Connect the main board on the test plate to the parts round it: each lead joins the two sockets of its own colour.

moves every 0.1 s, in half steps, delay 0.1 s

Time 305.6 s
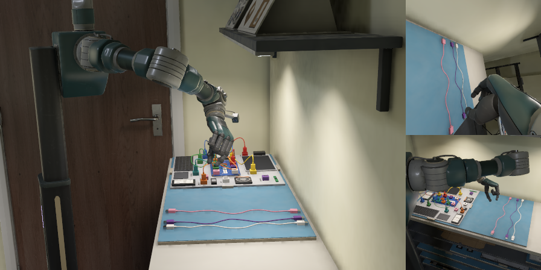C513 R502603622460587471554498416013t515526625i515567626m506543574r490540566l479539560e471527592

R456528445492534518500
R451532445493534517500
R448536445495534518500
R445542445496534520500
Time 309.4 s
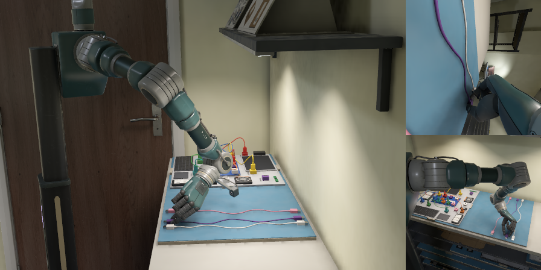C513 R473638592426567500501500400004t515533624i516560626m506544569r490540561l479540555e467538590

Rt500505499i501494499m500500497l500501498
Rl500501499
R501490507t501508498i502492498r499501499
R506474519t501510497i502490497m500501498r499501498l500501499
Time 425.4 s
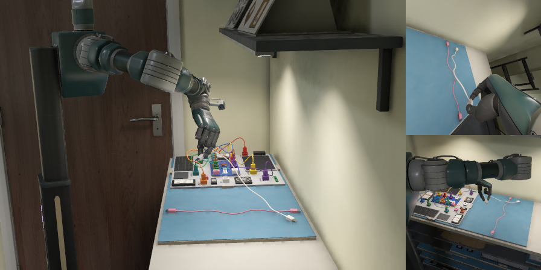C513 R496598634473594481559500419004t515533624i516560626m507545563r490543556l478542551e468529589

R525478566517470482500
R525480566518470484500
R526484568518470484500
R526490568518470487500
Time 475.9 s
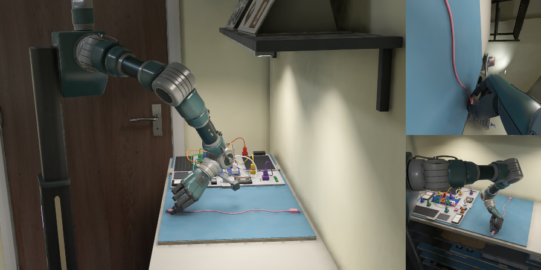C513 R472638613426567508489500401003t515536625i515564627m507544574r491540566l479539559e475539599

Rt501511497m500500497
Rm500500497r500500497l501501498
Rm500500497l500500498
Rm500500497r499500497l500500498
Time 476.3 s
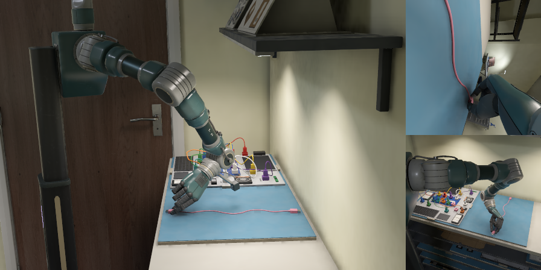C513 R472638612426567508489500401001t515538624i515564626m507544570r491540562l479540556e475539599

Rm500500497r499500497l500500498
hold
R498498504t501512496i503482494m500500497r500501497l500501498
R498478504t502515495i504479493m500500497l500501498
R498456504502498496500t502516494
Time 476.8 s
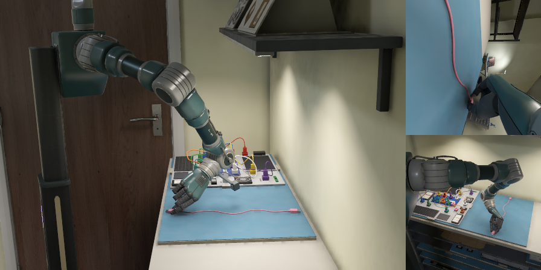C513 R472637613426567508489500401001t515537624i515563626m507544566r490540558l478540553e475539599

R501432507501488489500t501512496i502485495m500501498r500501499l500501499
R502418511498476483500t501508498i500490497l500501499
R505418514498470480500t501509497i500489497r500502499e476458468
R509424516500468479500t502511496i501488496e480460475
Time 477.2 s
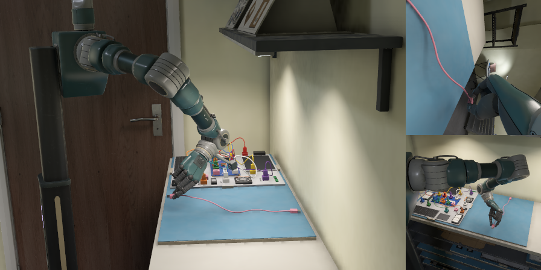C513 R473625614431572502498501400002t514536625i516562626m507545563r490541557l478541551e471532593

R515432519503468479500t502514495i502486495e477468475
R516436521503470479500t502515495i502484495
R519442524503470479500t502517494i503483494
R521446524504470480500t502515495i502485495
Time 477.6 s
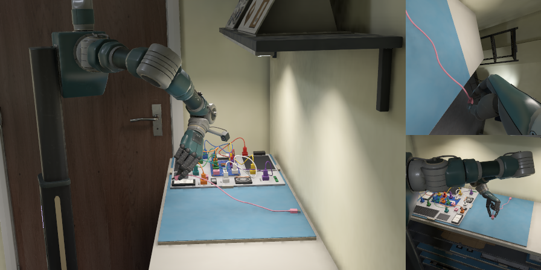C513 R477609617446583487523500403002t515536624i515562626m507545563r490543556l478542551e467525587

R525452528505468479500t502513496i502487496
R528456528508468479500t501509497i501491497
R528462528508470479500
R530466530510470481500
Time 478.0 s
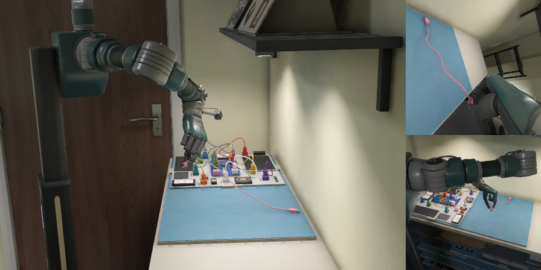C513 R483601622461590481542499409003t515536624i515562626m507545563r490543556l478542551e464522585

R531470531510470481500
R532474533511470482500
R534478534514468482500
R532482536514468482500
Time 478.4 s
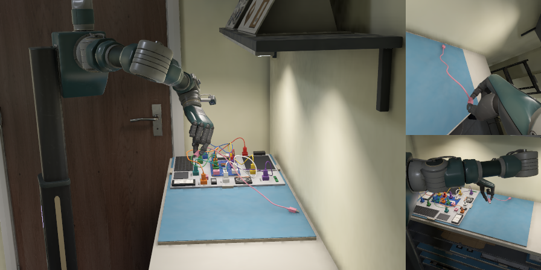C513 R492594628480596481563498422003t515536624i515562626m507545563r490543556l478542551e462521584

R532486536514470482500t502510497i502490497
R532490539515470484500t501509498i501491498
R532492541518468484500t502510497i502490497
R530496543519468485500t501510497
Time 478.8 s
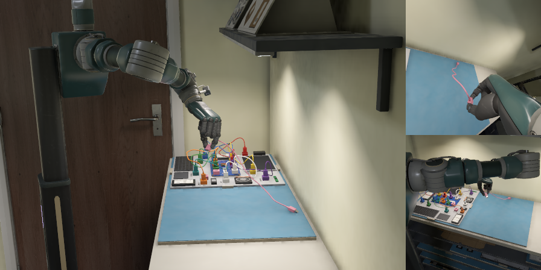C513 R500592636495599489579497438003t515536625i515562626m507545563r490543556l478542551e460521582

R526498544519468488500t501512496i502488496
R524500545519470488500t502513496i502486496
R521500551519470488500t502515495i502485495
R517500555520470490500t502517494i502483494
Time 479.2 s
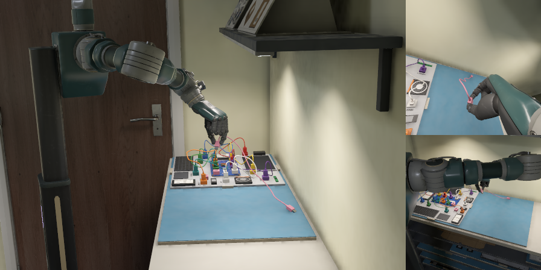C513 R507592646505600503590496457002t515536624i516562626m507545563r490543556l478542551e457521580

R507500558522468491500t502518493i503481493
R498500561522468491500
R487504563523470493500
R477508564523470496500t502517494
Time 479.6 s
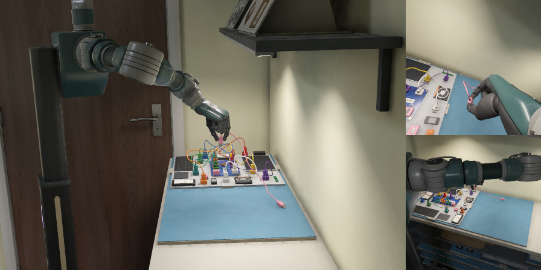C513 R509592659509598519597495478002t515537624i516562626m507545563r490543556l478542551e456522580

R468518563523468496500
R462528566521470497500e512502505
R455548564514482498500e542506529
R454564563507492499500t501515495i502484495
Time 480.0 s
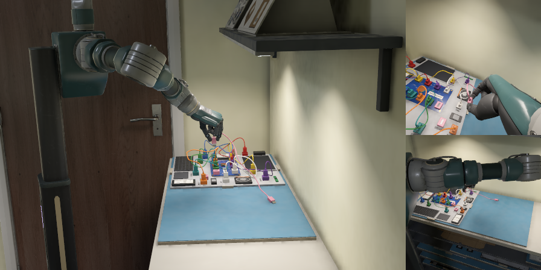C513 R502596673506593535600494498002t515536624i516562626m507545563r490543556l478542551e457523580

R460578552t501513496i502486496m500500499
R471580537t501508498i501491498
R480574520
R487562509i501491497m500500501e513540521
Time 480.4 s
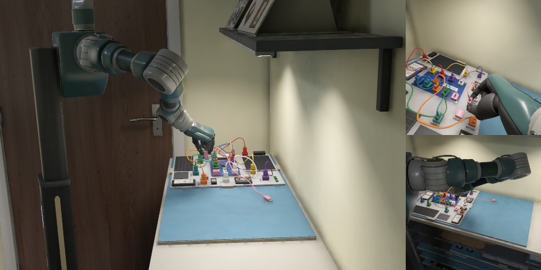C513 R496612682505593537600495499003t515536625i515562626m507545562r490543556l478542551e470529591

R493546504t501509497e502532509
R494532503e501522507
R497514503e501508504
R499504501
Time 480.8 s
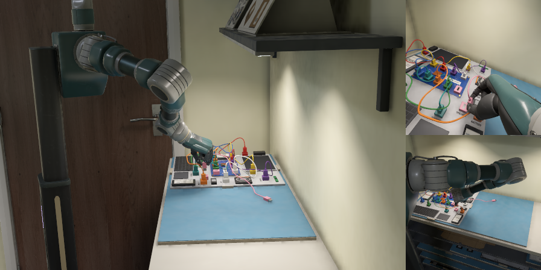C513 R495621683505593537600495499003t515536624i515562626m507545563r490543556l478542551e473536595

hold
hold
hold
hold
R498500507
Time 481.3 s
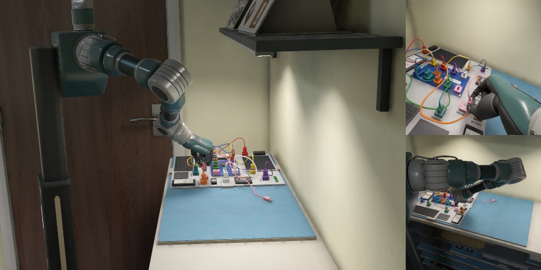C513 R495622683505593537600495499003t515536624i515562626m507545563r490543556l478542551e473536595

R498504515
R499508520499500501500
R499512520500500503500
R499514514500500503500
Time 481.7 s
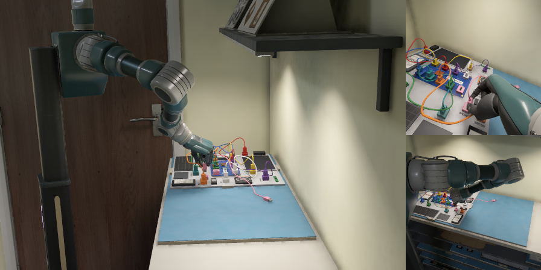C513 R495623686505593537600495499003t515536624i515562626m507545563r490543556l478542551e475538598

R498516510
R498512507
R498508504500500500500
R499506501
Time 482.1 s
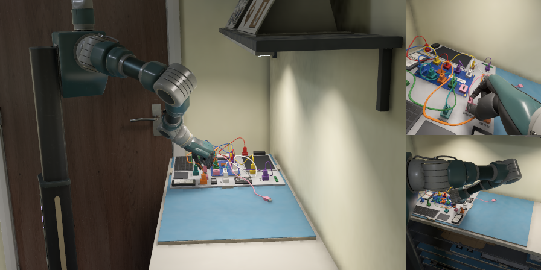C513 R495626688504593537600497499003t515536624i515562626m507545563r490543556l478542551e476540600

R499504501
R496502501
R494502503
R496502501
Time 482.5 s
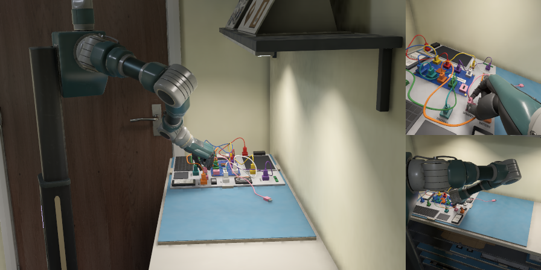C513 R495627688504593537600497499003t515536624i515562626m507545563r490543556l478542551e476540601

R497502500499500501500
R499502499490498501500
R499502499480496499500t501510497i502489497
R499502499475496499500t501512496i502488496e523492528
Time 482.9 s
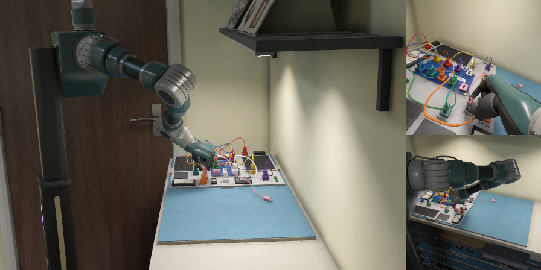C513 R495627687503594533600497500003t515536624i515562626m507545563r490543556l478542551e477540601

R497502497473496500500t500513496i502486496
R499502496472494498500t500515495i502484495
R497504494475494499500t501517494i503483494m500500499
R497504494483498499500t501518493i503481493
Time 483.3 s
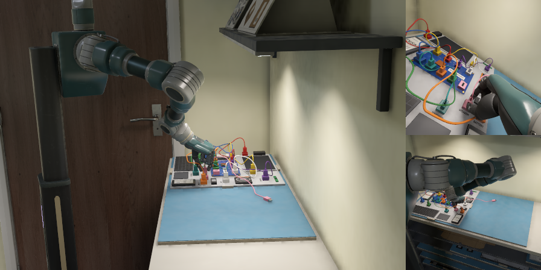C513 R495627686503599515600497505002t516536624i515561626m507545563r490543556l478542551e481539607

hold
Rt501518494
hold
R499502499500500500500t501522492i504478492m499500501
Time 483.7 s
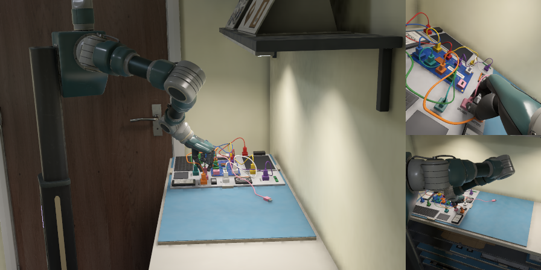C513 R495627686503599511600497506002t516536624i515561626m507545562r490543556l478542551e483539609

R496502498504498499500t503532485i506469485
R496502498507498496500t503534483i507466483
R497506497507500496500t503534483i506466482
R497508497503500497500t503534483
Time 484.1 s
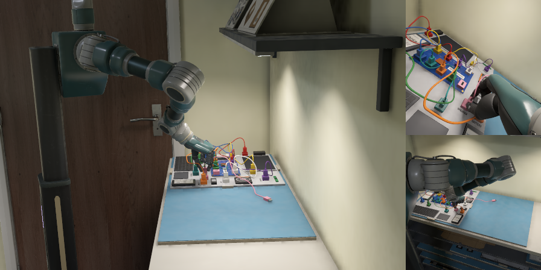C513 R495627686504599514600495506001t516537624i516561626m506545563r490543556l478542551e482539608

R496512498m500500499
R496516498497500497500
R497518497
R497520497499500499500
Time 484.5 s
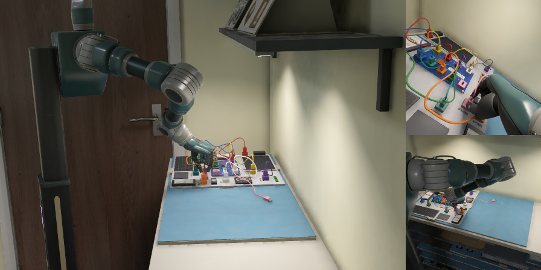C513 R495628686506599515600493507001t517537624i516561625m506545562r490543556l478542551e481540607

R495522494500500494500e500512506
R495522494499500490500
R500518497498500504500
R503514500498500518500
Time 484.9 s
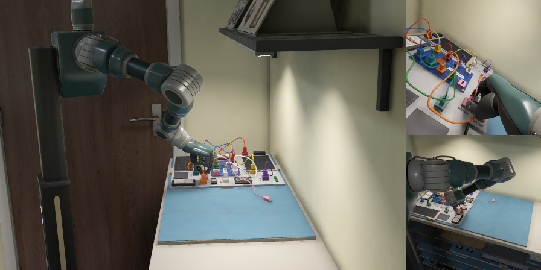C513 R495630685511598516599488507001t517537624i516561626m506545562r490543556l478542551e481542608

R499516501498500507500
R494516503498500489500
R496516501497500497500
R503516500498500515500
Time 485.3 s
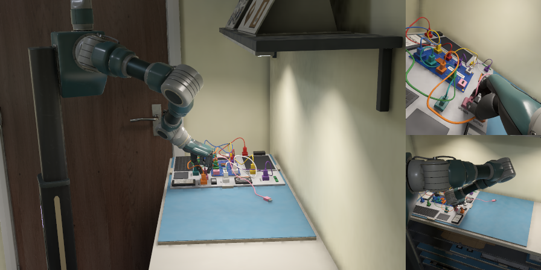C513 R495630685510598515599489507001t516538624i516562625m506545562r490543556l478542551e481541608

R500516497498500507500
R495516497499500487500e500516506
R495518497499502490500
R499518499498502504500
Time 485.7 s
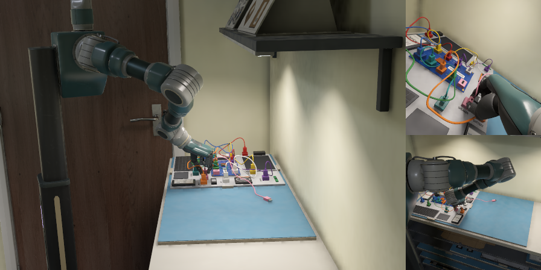C513 R495630685510598516599489507001t516538624i516562625m506545562r490543556l478542551e481541608

R500516500
R499516499498500504500
hold
hold
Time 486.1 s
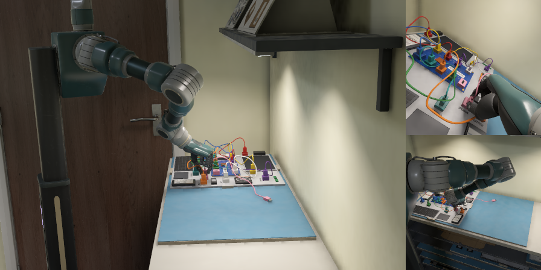C513 R495630685507598516599492506001t516537624i516561625m506545562r490543556l478542551e481541608

R497506500t503530486i506468485
R497498500500500500500t501523490i504475490
R499494501t501517494i503481494
R497492500t500513496i502485496
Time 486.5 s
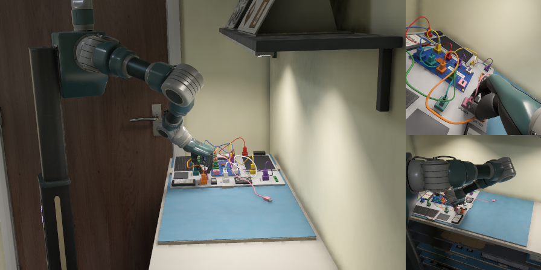C513 R495629685507598516599492506001t516537624i515562626m506545562r490543556l478542551e481541608

Rt500509497i502490497
Rt500507498i501492498m500500501
Rm500499502r500500501l501500501
Rt499507498m500499503r500499502l501499502
Rt499506499i500492498m500499504r500499503l501499503
Ri500493498m500500502l500500501
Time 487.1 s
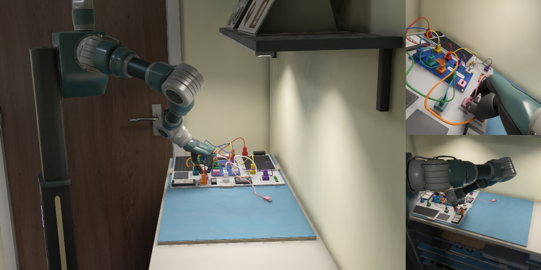C513 R495629685507598516599492506003t516536625i516562626m506544564r490542557l479541552e481541607

Rt499503499i500495498m500500502r500500502l500500502
Rt499496499i500500499m500500505r500499505l501499504
Rt499492499i500503499l500499504
Rt500492499i500504499m500500503r499500504l500500503
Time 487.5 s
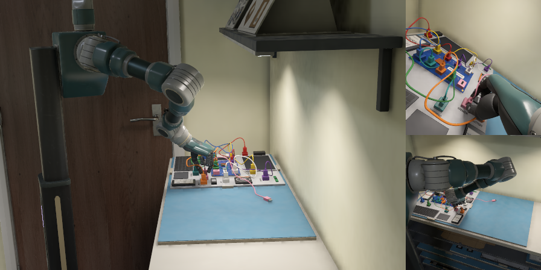C513 R495629685507598516599492506005t515534625i515563626m506544569r490541562l479540556e481541607

R497498503t500494500m500500502r500500502l500500502
Rt500498500m500500502r500500502
Rm500500502
Rm500500502r500499501l500499501
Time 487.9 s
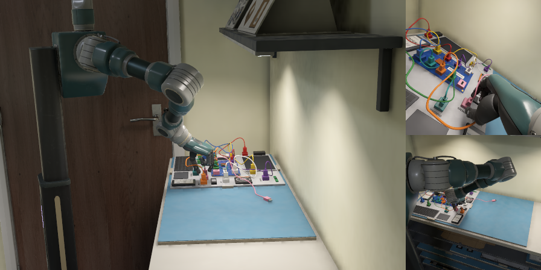C513 R495628685507598516599492506013t515527624i515567625m506544572r490541565l479540558e481540607

R497498500m500500502
R497492500
R497474500
R499452501496498498500e501470489
R500424500486494499500e505452490
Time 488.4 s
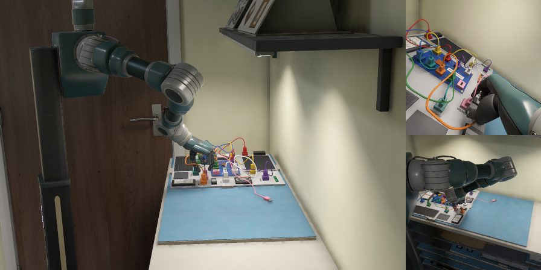C513 R495626685507598516599492506013t515527624i515567625m506543574r490540566l478539559e481539606

R506400500477490499500e506440492
R509390498472488498500e505436490
R513394491469486498500e502434493
R527406476468484497500e492436483
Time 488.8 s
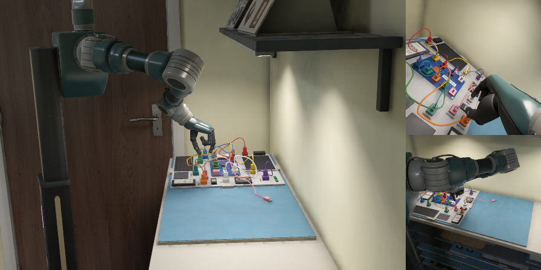C513 R496608684507600503599492514013t515527624i515567625m506543574r490540566l478539559e482528605

R542422463466484495500
R552454448465484494500
R563482438466484493500
R567500434467482490500
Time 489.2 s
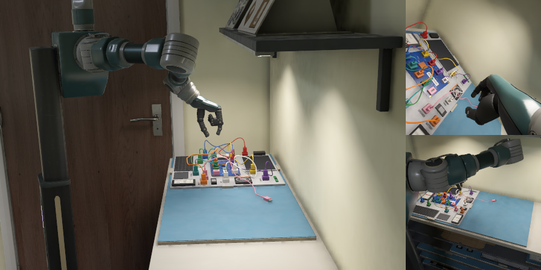C513 R504592676512597480596494527013t515527624i515567625m506543574r490540566l478539559e479517601

R567502434467482490500
R566502433465482488500
R566504433467484487500
R566508430468484486500e473520470
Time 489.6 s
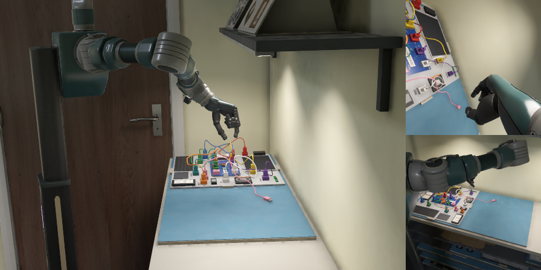C513 R519592661522589460591496540013t515527624i515567625m506543574r490540566l478539559e474517595

R568516429471484486500e475524472
R563534430474484486500
R559552437477486486500
R547574450484490491500e501536504
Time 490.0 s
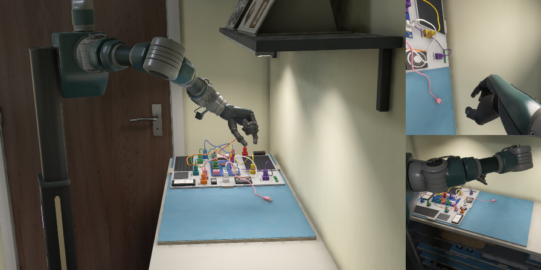C513 R534595645535576445586497551013t515527624i515567625m506543574r490540566l478539559e470521590

R536588462490494495500e511536512
R523594474
R515588487500498497500
R506578495
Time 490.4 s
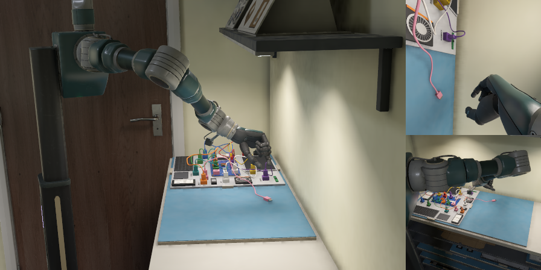C513 R543612636541570441583498555013t515527624i515567625m506543574r490540566l478539559e472527593

R500562497
R499546499
R497530500
R497514503
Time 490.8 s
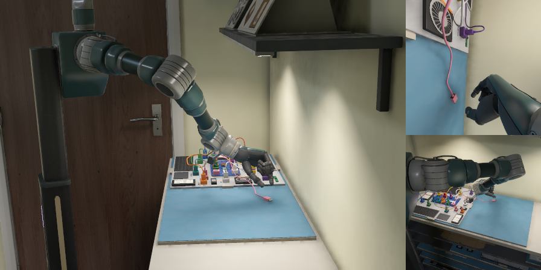C513 R545626634541569441583497555013t515527624i515567625m506543574r490540566l478539559e476534598

hold
hold
hold
R497514505497504500500e512504516
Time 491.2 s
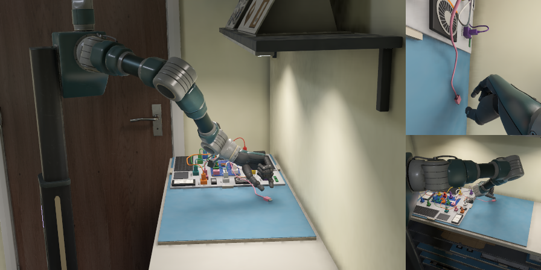C513 R545628635542569441583497555013t515527624i515567625m506543574r490540566l478539559e476535598

R497530508497508500500e520516531
R498538510497506500500e519524534
R497534505497506500500
R496524504
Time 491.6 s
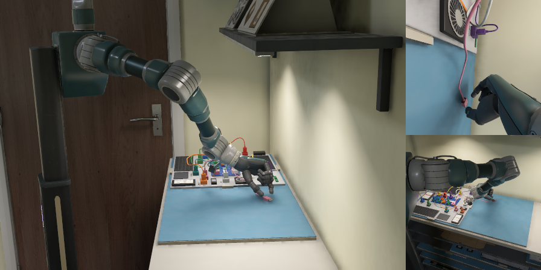C513 R545635636539569438585498552013t515527624i515567625m506543574r490540566l478539559e479538603

R496514501
R497506500
hold
hold
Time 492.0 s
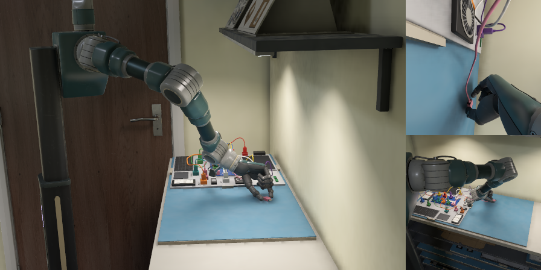C513 R544638636538568438586499551013t515527624i515567625m506543574r490540566l478539559e480540606

Rt500504500i500497500
hold
Rt501504500i500497500
Rt501504500i500496500
Ri500496500
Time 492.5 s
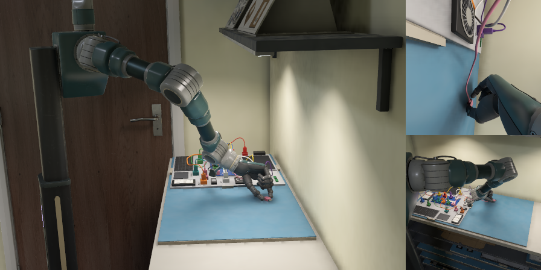C513 R545638636538568438586499551009t514530624i515565625m506543574r490540566l478539559e480541606

R497500503t500504500i500496500
Rt500504500i500496500
Rt501505500i501495500
Rt501502499i500498499
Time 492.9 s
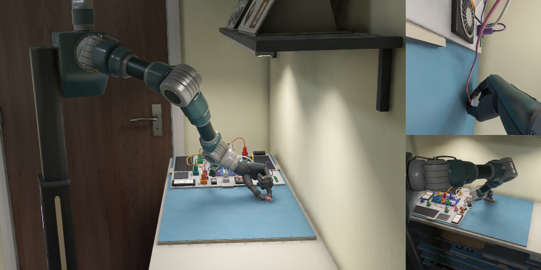C513 R545638636538568437586498551004t514533625i515561626m506544574r490540566l478539559e480541606

R497500500t501507498i501494498m500500498r500500499l501500499
Rt502511496i502490496m500500497r500500497l501500497
Ri502489496
Rt501511497i502488496m500500497r500500497
Rt501510497m500500497r500500497l501501498
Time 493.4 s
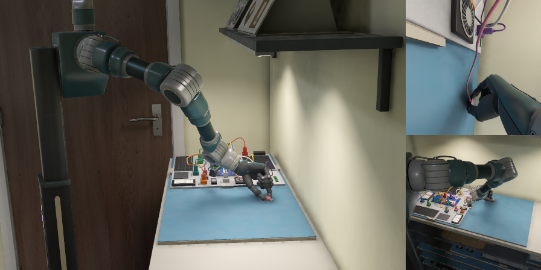C513 R545638636538568438586498551003t515535624i516561625m506544572r490540563l479539557e480541606

Rm500500497l501501498
Rm500500497r500500497l500501498
hold
Rm500500497r500501497l500500498
hold
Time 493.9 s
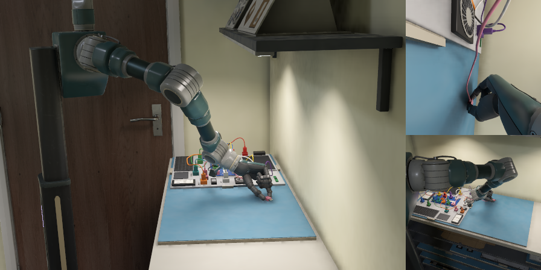C513 R545638636538568438586498551003t515535624i515561625m507544567r490540559l479540554e480541606

R496488501t502514495i503484494m500500497l500501498
R496466501t502515495i503483494m500500497r499501498
R499432501505504503500t501513496i502486496m500501498
R500402503515508508500t501508498i501491498m500501498l500501499e477444453
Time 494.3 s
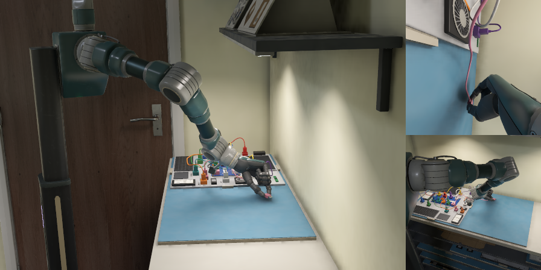C513 R544633636538569438586499551002t515535624i516560625m507544564r490541557l478541552e479539604

R498384504523512511500t501507498i501492498m500501499r500502499e468436446
R495380507529514514500e459438443
R491384511532514514500e460448453
R488386519532516514500m500500501e460462458
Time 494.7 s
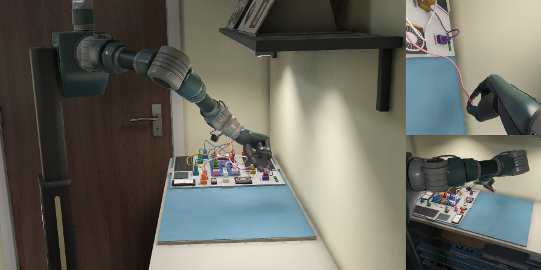C513 R543611637527581449590498543004t515534624i516560626m507545562r490543556l478542551e473527593

R478402536533516513500t501510497i501490497e470472470
R463430555533516513500t501508498i501492497
R452458570533516510500t501507498
R446482578535516509500
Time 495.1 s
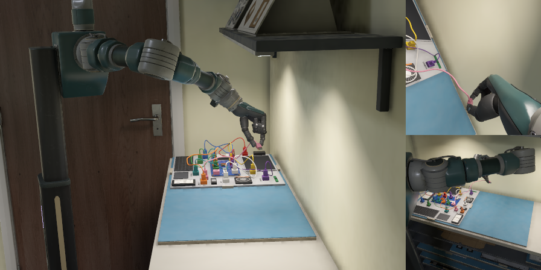C513 R538593646514594468595497532004t515534624i516560625m507545563r490543556l478542551e467520587

R442496582535516509500i501493498
R440498580535516509500
R439498582536516508500r500500501
R439498584537516505500e515506514
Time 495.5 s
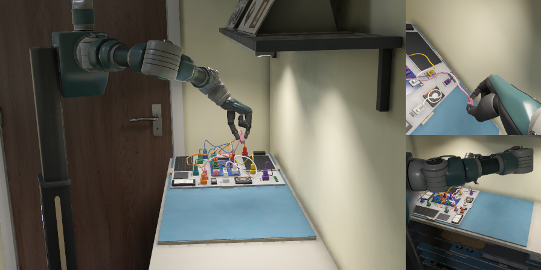C513 R526592664506599491598496520004t515534624i516560625m507545563r490543556l478542551e468521589

R437500586535516503500e520506520
R436502587535516503500e523512522
R439520582537514502500e523526528
R448552571535514501500e521542527
